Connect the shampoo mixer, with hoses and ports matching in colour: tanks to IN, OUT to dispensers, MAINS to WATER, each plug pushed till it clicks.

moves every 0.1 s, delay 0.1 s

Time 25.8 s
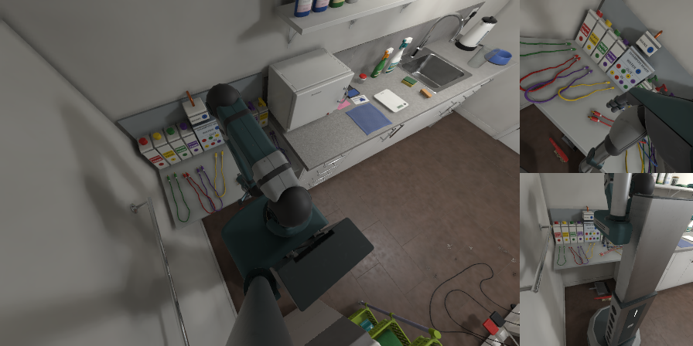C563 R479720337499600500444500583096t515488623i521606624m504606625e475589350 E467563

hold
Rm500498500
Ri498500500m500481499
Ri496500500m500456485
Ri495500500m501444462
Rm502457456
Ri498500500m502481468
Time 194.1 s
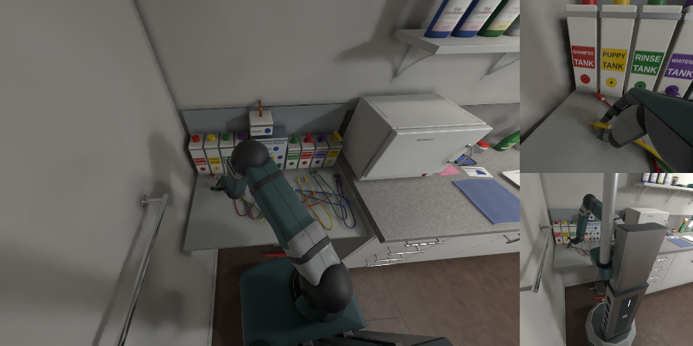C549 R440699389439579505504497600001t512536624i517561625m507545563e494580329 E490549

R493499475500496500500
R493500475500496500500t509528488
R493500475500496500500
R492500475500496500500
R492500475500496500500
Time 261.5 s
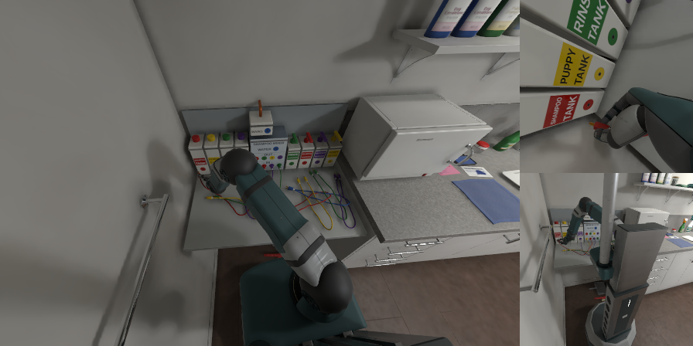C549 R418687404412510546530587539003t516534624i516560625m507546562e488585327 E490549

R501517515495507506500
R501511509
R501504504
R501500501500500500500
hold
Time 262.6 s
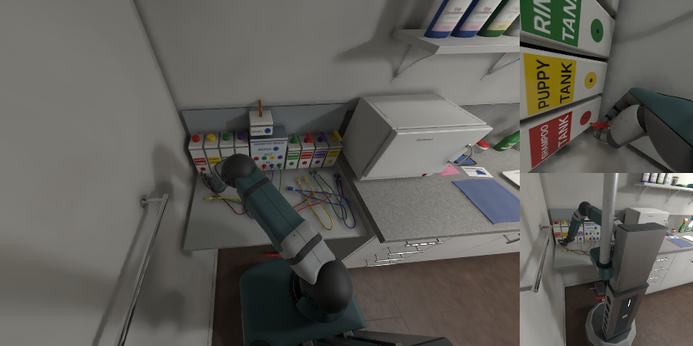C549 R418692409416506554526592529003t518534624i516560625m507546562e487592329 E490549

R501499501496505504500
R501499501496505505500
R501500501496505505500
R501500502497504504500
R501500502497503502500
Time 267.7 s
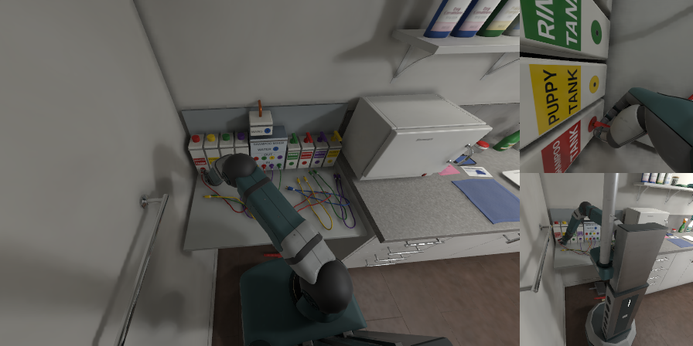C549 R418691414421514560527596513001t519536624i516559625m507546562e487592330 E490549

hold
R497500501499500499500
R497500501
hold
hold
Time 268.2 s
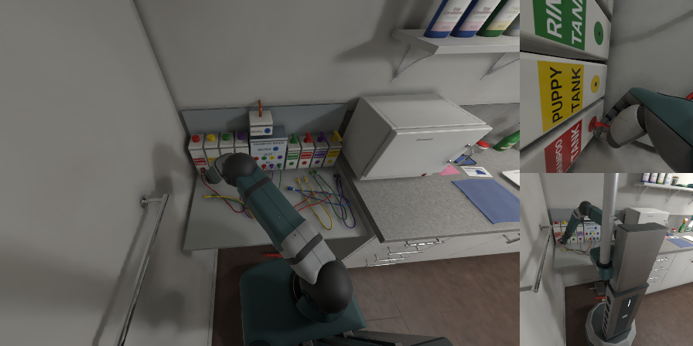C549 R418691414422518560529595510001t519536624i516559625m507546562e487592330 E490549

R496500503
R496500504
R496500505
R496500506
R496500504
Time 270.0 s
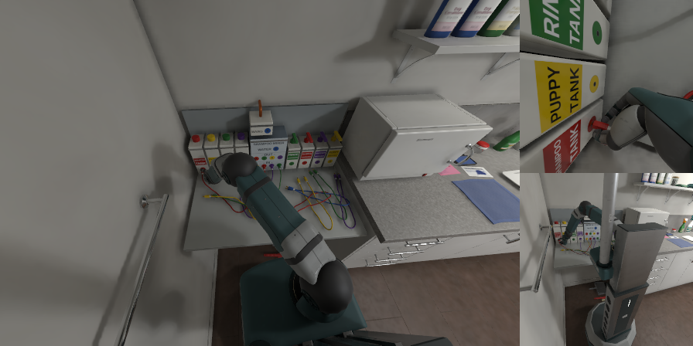C549 R418691413422518560529595509008t518531624i516563625m507546562e487591329 E490549

R501500490497503502500t499498500m500500502
R501500490497502502500t498498501i500501500m500500506
R500500490497502501500m500499505
R500500493t498499501m500498508
hold
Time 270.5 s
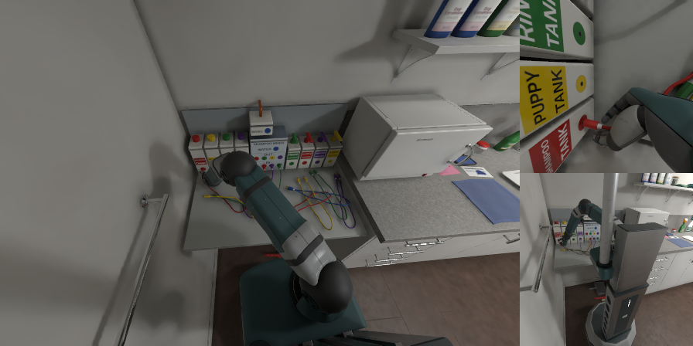C549 R418691408424519562526597503011t517529624i516565625m507545567e487588328 E490549

Rm499501503
Rm499500502
Rm500500502
Rm500500502
Rm500500502
Rm500500501
hold
R501500501
R502500501t500506500i500496500
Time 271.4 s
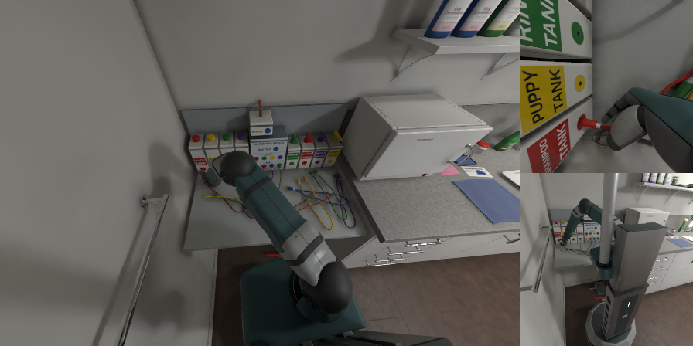C549 R418691408424519562526596503010t516528625i516565625m506544574e487588328 E490549

hold
Rt500506500i500496500
Rt499506499i500495500
Ri500495500
Ri500495500
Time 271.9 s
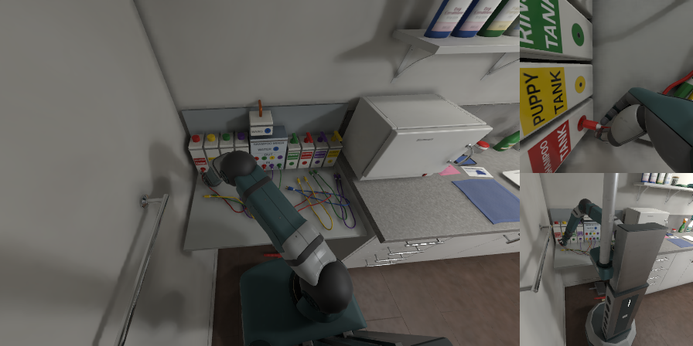C549 R419691408424519562526596503000t515536624i516559626m506544574e487588328 E490549

Rt501509497i502491497m500500499
Rt503521492i504480491m500500497
Rt503528487i505473486
R500500502t502526488i503475487m500500497
R500499505500501500500m500500497
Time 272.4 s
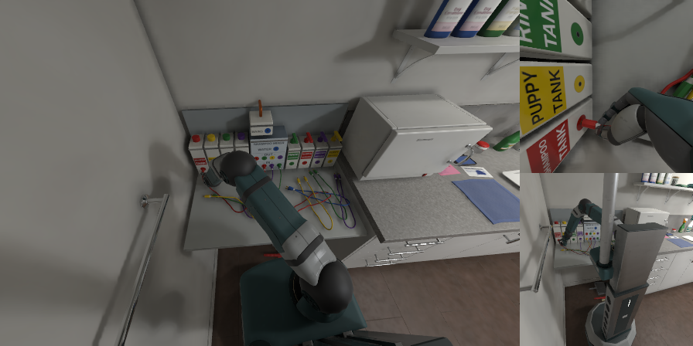C549 R419691408424519562526596503000t517539624i519557625m506544572e487588328 E490549

R499498505t502524489i503476488m500500497
R499498506t502523490i503476489m500500497
R498498507t502522491i503477490m500500497
R498497508m500500497
R498497510t502521491i503478490m500500497
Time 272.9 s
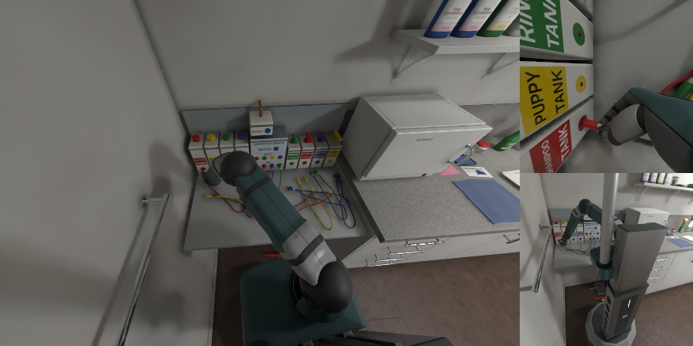C549 R418691409425520563527596502000t516540624i518557626m506544567e487588329 E490549

R498497512501501501500t501520492m500500497
R498496512t501519492i501479491
R498497511m500501498
R497496512t502518493i499480491
R497493516501501501500t502518493i492486494
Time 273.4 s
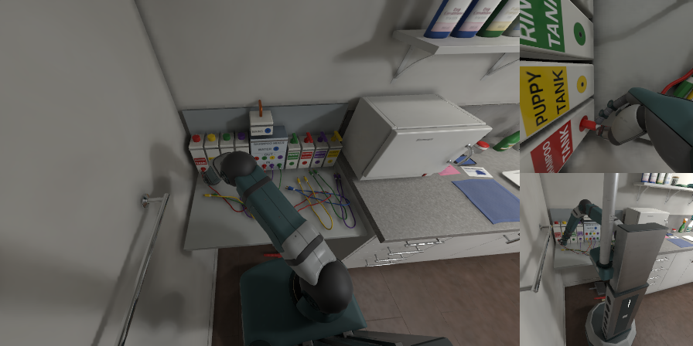C549 R419691411425520563527596501000t513539624i528552624m506544563e487589329 E490549

Rt506515494i490489495
R495497506t507509497i493491496
R490500503t508501501i499494498m500500502
R488501501501499501500t507500501i501495498m500499503
R488501501m500499504
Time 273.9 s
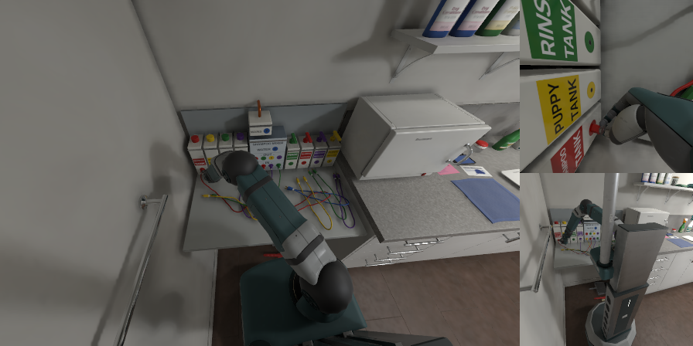C549 R419690413426520564527596501000t513544623i517555625m506545564e487589329 E490549

R489501501
R490500501m500500502
R492499500
R494501494t499498500i499497499m500500502
R495504487t499491501i499503500m500500502
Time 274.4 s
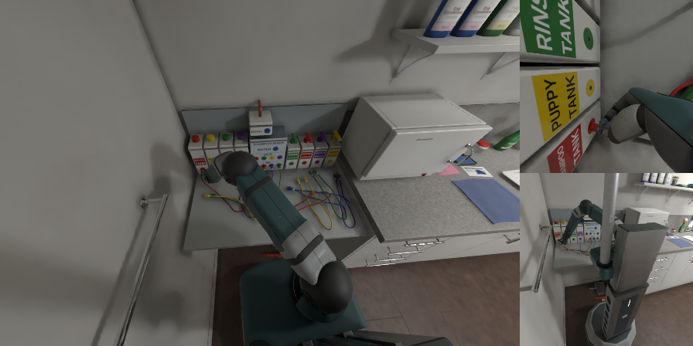C549 R419690413425519564526596501000t517543623i517557625m506544567e487589329 E490549

R496504487500498500500t498486501i498508500m500500502
R497502491t496487501m500500502
R499501496i499506500m500500502
R501500498m500500502
Rt500499500i500501500m500500502
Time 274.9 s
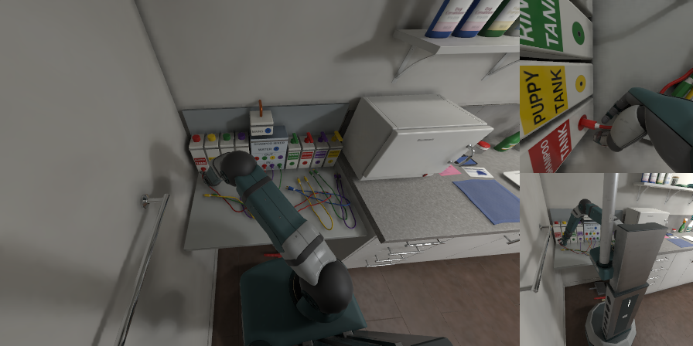C549 R419691409424519563526596502011t515528624i515565625m507544571e487588328 E490549

R501500499m500500502
Rm500500502
R500500500
Rm500500501
R499500499
hold
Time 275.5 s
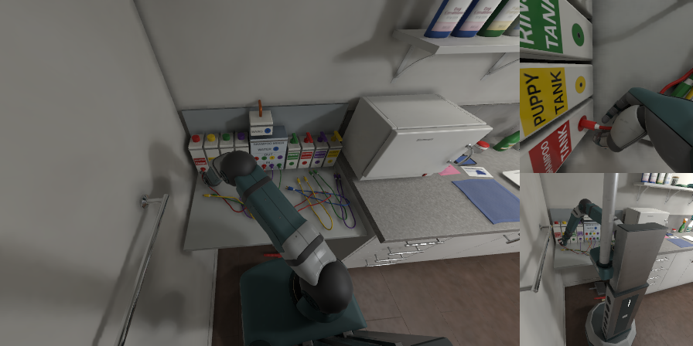C549 R419691408424519563526596502011t515528624i515565625m507544573e487588328 E490549

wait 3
Ri500501500
hold
R505496498501500500500
R513491495502499499500
R518487492505494495500
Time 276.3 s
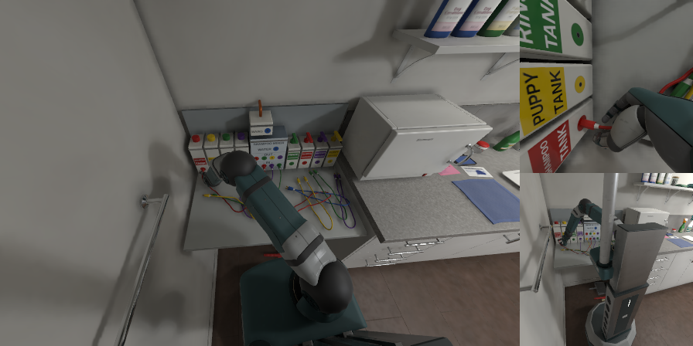C549 R419691408424519563526596502012t515528624i515566625m507544574e487587327 E490549

R519487490510487489500
R517489490513481485500
R513491491515479484500
R509493492515478483500
R507494493515478483500
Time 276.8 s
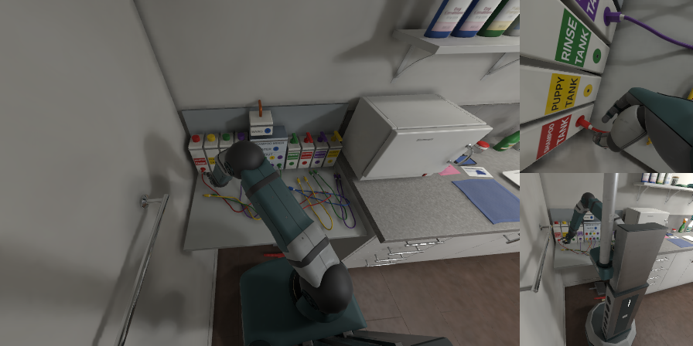C549 R427685403415524547540587527012t515528624i515566625m507544574e492578326 E490549

R506495493515478483500
R505496493515478483500
R504495493515478483500
R504496493514478483500
R503496493514478482500
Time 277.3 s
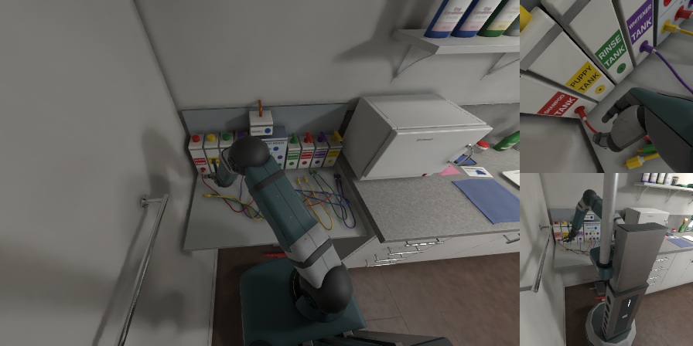C549 R430683398412542521545561565012t515528624i515566625m507544574e495574325 E490549

R501497493515478482500
R500497492515478483500
R500497492515478483500
R500498492514478483500
R499499491514478483500
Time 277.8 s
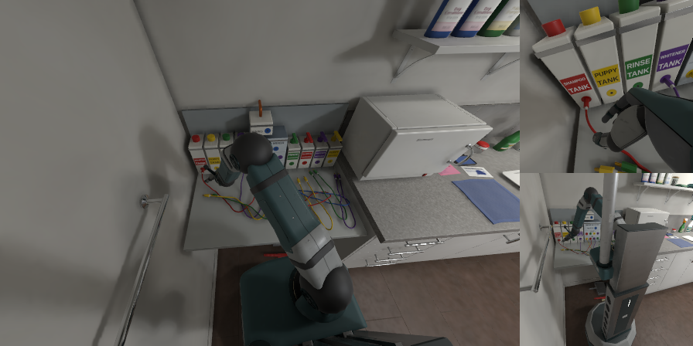C549 R432682394424565503527527592012t515528624i515566625m507544574e497570324 E490549

R499500491514478483500
R499501490514478483500
R499503491512482486500
R499505493508488491500
R499505495504494496500
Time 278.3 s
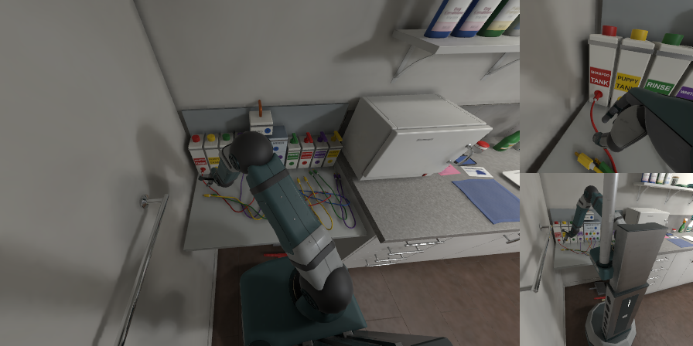C549 R433683389447585498495499600012t515528624i515566625m507544574e496569322 E490549

R499503498
hold
R500500500
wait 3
R500500499t500499500i500501500
R500501498
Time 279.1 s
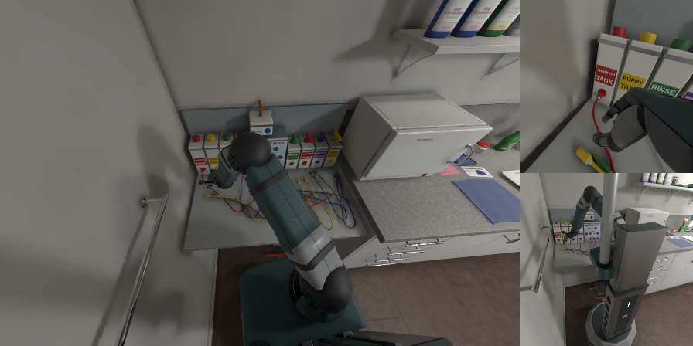C549 R432685388450586498489496599012t515528624i515566625m507544574e496569322 E490549

R499503496500499499500
R497505494500498498500
R496508491500497498500
R496511490500497498500
R497515489500497498500
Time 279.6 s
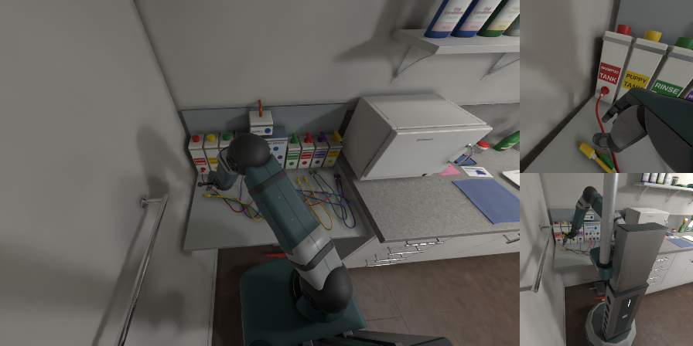C549 R431688385452588496486497599013t515527624i515567625m507544574e494570322 E490549

R496517489500497499500
R497519490
R497521492500499500500
R498517496
R500512498
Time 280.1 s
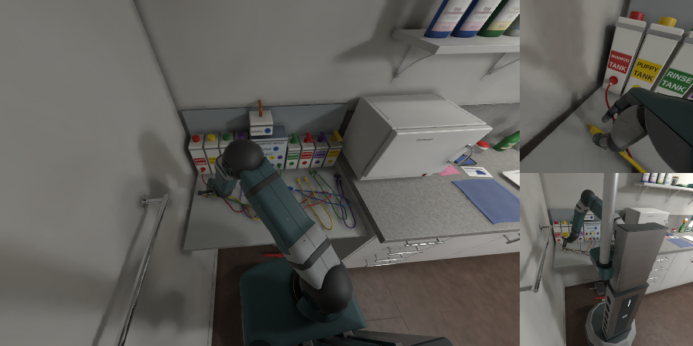C549 R430697380453588494482497598013t515527624i515567625m507544574e490576323 E490549

hold
hold
R500500500
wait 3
R500500500
R500501500t501505500i500496500
hold
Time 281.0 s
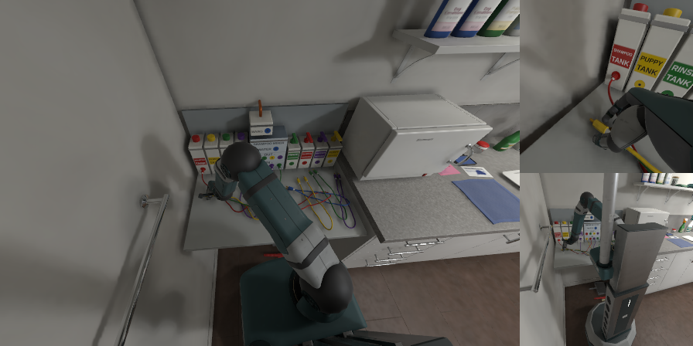C549 R430699380453588495482497598013t515527624i515567625m507544574e490578324 E490549

Rt500504500i500496500
Rt500504500i500496500
Ri500496500
Rt500501500i500498500
Rt500505498i501494498
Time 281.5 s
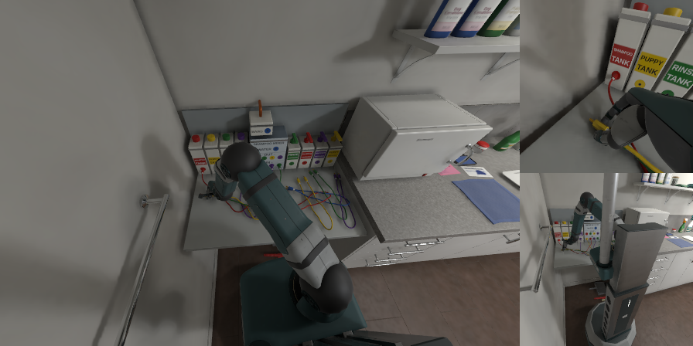C549 R430700380453588495482497598006t515532624i515562626m507544574e490578324 E490549

Rt501512496i502488496m500500497
Rt502518494i503483494
Rm500500497
Rm500500497
Ri502484494m500500497
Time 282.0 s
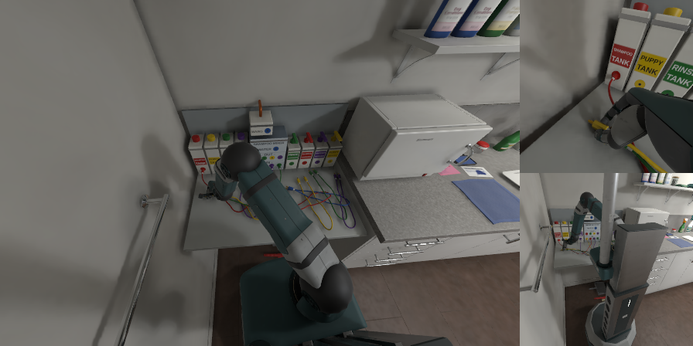C549 R430700380453588495482497598002t515534624i516560625m507544571e490578324 E490549

Rm500500497
Rm500500497
hold
Rm500500497
hold
Rt502520493i503481493m500500497
